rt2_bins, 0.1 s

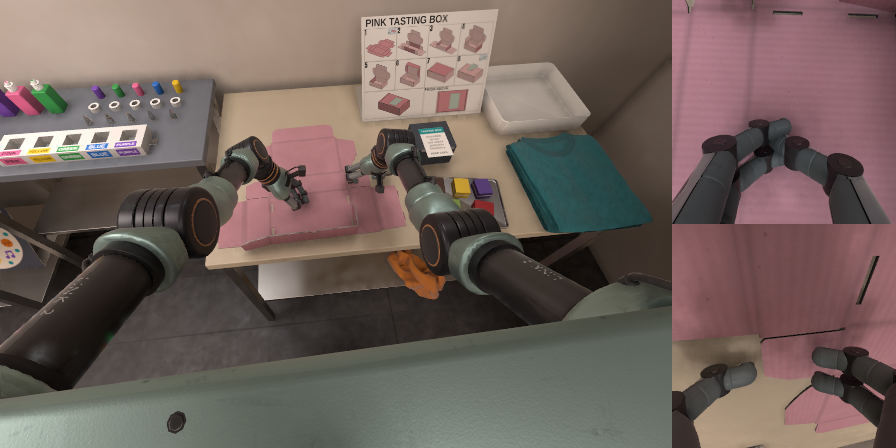R 676 -168 11, 34 18 -92, -6 98 17, 43, tips 0 -31 129, 12 30 130, -12 30 131. L 610 25 16, 2 -44 -90, -100 0 -2, 0, tips 0 -4 140, 12 -2 144, -12 5 137. Base. Camera 114 -10 748, 49 -6 -87, -13 -99 0

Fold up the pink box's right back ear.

0 128 130 126 128 128 128 165 128 128 128 128 128 128 128 128 128 128 128 128 128 128 128 254 128 128 128 128 128 128 128 128 128 128 128 128
